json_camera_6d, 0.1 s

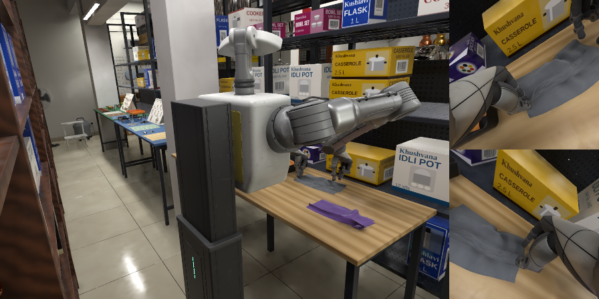R 536 133 1355, -14 97 19, 83 1 55, 16, tips 15 28 134, 16 73 136, 7 47 80, -11 43 71. L 396 130 1502, -6 99 8, -84 -1 -55, 0, tips 17 -42 135, 18 -56 136, 7 -47 77, -11 -43 69. Base. Camera 597, -6 -96 -28
{"right": {"position": [0.536, 0.133, 1.355], "rotation": [-0.535, -0.237, 0.811, 0.834, 0.005, 0.551], "gripper": 0.016, "thumb": [0.015, 0.028, 0.134], "index": [0.016, 0.073, 0.136], "middle": [0.007, 0.047, 0.080], "ring": [-0.011, 0.043, 0.071]}, "left": {"position": [0.396, 0.130, 1.502], "rotation": [0.546, 0.103, -0.832, -0.836, -0.005, -0.549], "gripper": 0.000, "thumb": [0.017, -0.042, 0.135], "index": [0.018, -0.056, 0.136], "middle": [0.007, -0.047, 0.077], "ring": [-0.011, -0.043, 0.069]}, "base": [0.000, 0.000, 0.000]}

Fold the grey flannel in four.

{"right": {"position": [0.535, 0.133, 1.355], "rotation": [-0.535, -0.237, 0.811, 0.834, 0.005, 0.551], "gripper": 0.016, "thumb": [0.015, 0.028, 0.134], "index": [0.016, 0.073, 0.136], "middle": [0.007, 0.047, 0.079], "ring": [-0.011, 0.043, 0.071]}, "left": {"position": [0.396, 0.130, 1.502], "rotation": [0.546, 0.103, -0.832, -0.836, -0.005, -0.549], "gripper": 0.000, "thumb": [0.020, -0.064, 0.126], "index": [0.022, -0.035, 0.127], "middle": [0.007, -0.047, 0.074], "ring": [-0.011, -0.043, 0.066]}, "base": [0.000, 0.000, 0.000]}
